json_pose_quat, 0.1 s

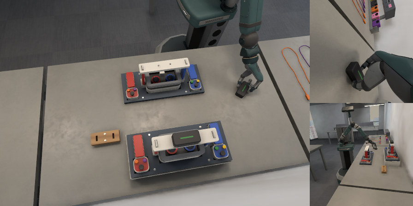R 35 608 21, 39 31 -87, -59 80 1, 23, tips 15 18 124, 15 69 126, 7 44 67. Base. Camera 607 862 826, -15 -36 -92, -95 32 3
{"arm": {"position": [0.035, 0.608, 0.021], "rotation": [0.242, -0.301, 0.918, 0.087], "gripper": 0.023, "thumb": [0.015, 0.018, 0.124], "index": [0.015, 0.069, 0.126], "middle": [0.007, 0.044, 0.067]}, "base": [0.000, 0.000, 0.000]}

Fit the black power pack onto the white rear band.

{"arm": {"position": [0.036, 0.609, 0.022], "rotation": [0.208, -0.268, 0.938, 0.069], "gripper": 0.009, "thumb": [0.016, 0.023, 0.124], "index": [0.016, 0.064, 0.124], "middle": [0.007, 0.044, 0.066]}}
